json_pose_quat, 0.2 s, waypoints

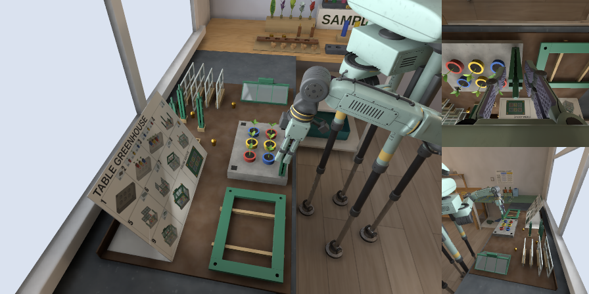R 573 138 147, 16 -9 -98, 50 86 0, 36. Base. Camera 939 649 750, -22 -69 -69, -94 33 -2
{"arm": {"position": [0.573, 0.138, 0.147], "rotation": [0.087, 0.259, 0.962, -0.024], "gripper": 0.036}, "base": [0.000, 0.000, 0.000]}

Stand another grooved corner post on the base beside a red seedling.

{"arm": {"position": [0.573, 0.138, 0.155]}}
